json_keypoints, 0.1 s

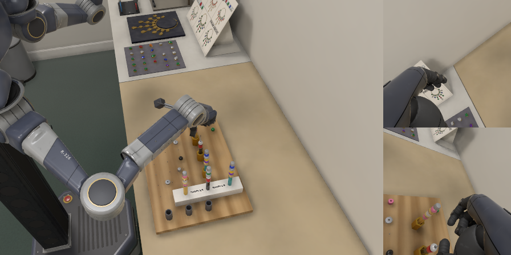R 563 -123 177, -1 5 -100, 59 81 3, 13, tips 17 27 106, 17 67 108, 7 44 74, -10 41 65, -22 39 59. L 505 338 417, 0 0 -100, -100 0 0, 96, tips 15 12 123, 21 -106 124, 4 -106 125, -13 -107 122, -28 -104 102. Base. Camera 390 -814 974, 15 65 -74, 97 -23 -1
{"right": {"points": [564.5, -129.5, 297.2, 553.7, -136.9, 176.7, 573.0, -110.1, 177.9], "thumb": [17.5, 27.2, 106.2], "index": [17.3, 66.9, 107.9], "middle": [6.7, 43.6, 73.9], "ring": [-10.3, 40.7, 65.3], "little": [-21.5, 39.4, 58.6]}, "left": {"points": [505.2, 338.0, 536.8, 446.9, 338.0, 416.9, 562.9, 338.0, 416.6], "thumb": [15.1, 12.0, 123.1], "index": [21.1, -105.7, 124.2], "middle": [4.0, -106.2, 125.3], "ring": [-12.5, -106.9, 121.5], "little": [-28.1, -104.4, 102.2]}, "base": [0.0, 0.0, 0.000]}

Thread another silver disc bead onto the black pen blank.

{"right": {"points": [542.2, -100.7, 302.6, 529.7, -106.3, 182.2, 554.4, -84.2, 183.2], "thumb": [17.6, 27.3, 106.1], "index": [17.2, 67.0, 108.0], "middle": [6.7, 43.6, 73.3], "ring": [-10.3, 40.2, 65.9], "little": [-20.9, 39.4, 59.1]}, "left": {"points": [505.2, 338.3, 536.8, 446.9, 338.3, 417.0, 562.9, 338.3, 416.7]}, "base": [0.1, 0.1, 0.000]}
